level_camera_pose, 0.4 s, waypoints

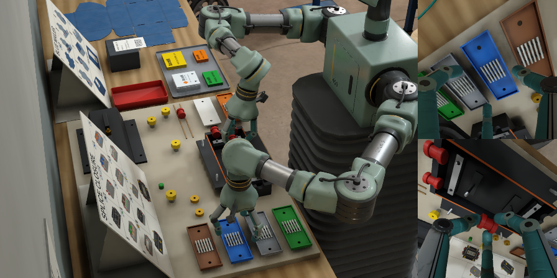R 43 1160 1449, -22 97 -5, 25 1 -97, 26, tips 0 -21 146, 19 10 146, -18 11 146. L 48 1213 1154, 0 100 0, -96 0 -26, 90, tips 0 53 147, 46 -26 146, -46 -26 146. Base. Camera 1291, -2 62 78, 100 2 0
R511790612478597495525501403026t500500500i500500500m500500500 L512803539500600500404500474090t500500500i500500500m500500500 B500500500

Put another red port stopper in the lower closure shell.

R525797587479598494526500403011t500504499i493496497m508497497
